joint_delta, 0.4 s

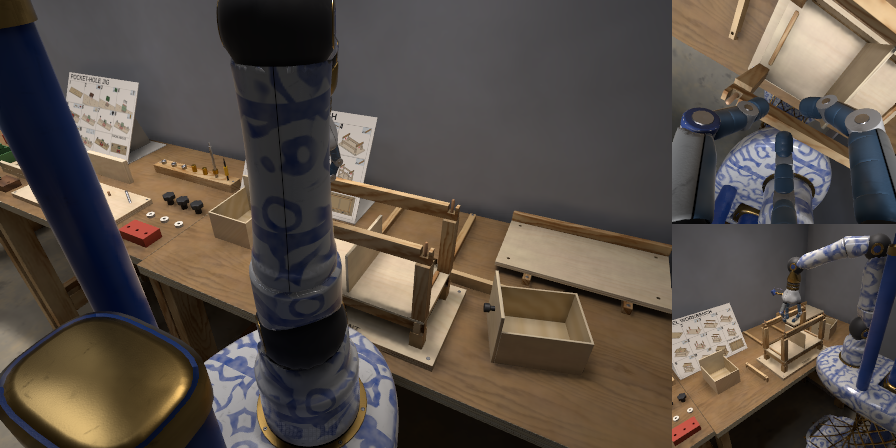R joints -51 -5 -24 117 4 63 115, 359 170 298, 3 13 -99, 0 -99 -13, 32, tips 0 -24 147, 21 12 147, -21 12 146. Torso joints 579. Base. Camera -235 -235 697, 71 42 -56, 49 -87 -5

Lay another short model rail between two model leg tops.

R477691554402540440228500t500500500i500500500m500500500 B500500500
